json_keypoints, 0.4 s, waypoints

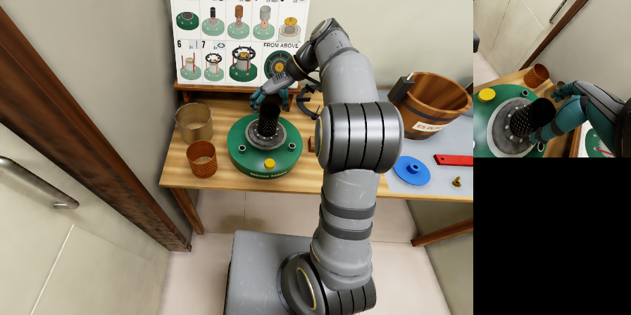R 484 119 921, 3 1 -100, -19 98 0, 74, tips 13 -4 105, 18 82 105, 3 83 105. Base. Head 6 56. Camera 10 166 1364, 55 6 -83, 10 -99 0
{"arm": {"points": [480.0, 118.3, 1040.7, 492.4, 73.4, 920.6, 475.0, 165.3, 921.0], "thumb": [13.1, -3.6, 104.9], "index": [17.9, 82.4, 105.3], "middle": [3.2, 82.8, 105.3]}, "base": [0.0, 0.0, 0.000], "head": [0.104, 0.985]}

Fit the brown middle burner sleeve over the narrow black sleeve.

{"arm": {"points": [456.1, 167.1, 1083.6, 468.2, 118.8, 963.5, 449.7, 217.4, 963.8], "thumb": [13.0, -19.5, 98.7], "index": [17.9, 98.6, 99.2], "middle": [3.2, 98.8, 100.4]}, "base": [0.0, 0.1, 0.000]}
